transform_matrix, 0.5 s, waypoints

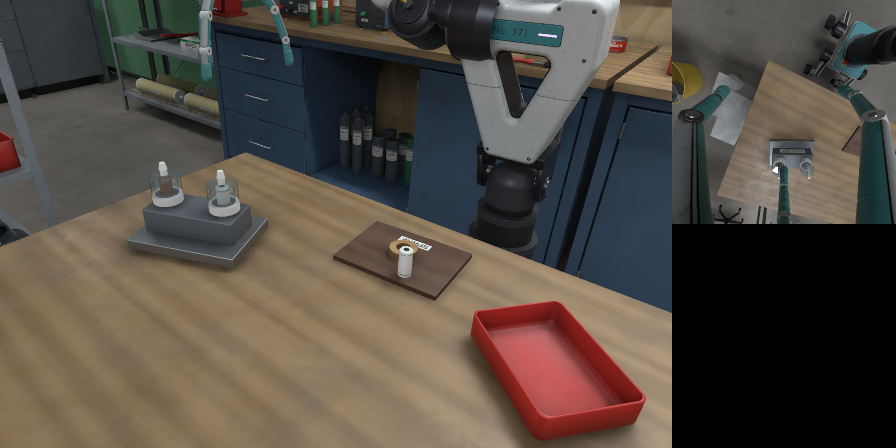R 360 -402 207, 3 5 -100, 11 99 5, 175, tips 0 -96 200, 83 48 200, -83 48 200. Camera 947 282 410, -68 -53 -51, -62 79 1
matrix: -0.993 0.113 0.032 0.360 0.114 0.992 0.047 -0.402 -0.026 0.050 -0.998 0.207; gripper: 0.175; thumb: 0.000 -0.096 0.200; index: 0.083 0.048 0.200; middle: -0.083 0.048 0.200

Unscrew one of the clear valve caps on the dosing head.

matrix: -0.945 0.320 0.066 0.360 0.326 0.934 0.145 -0.437 -0.015 0.158 -0.987 0.172
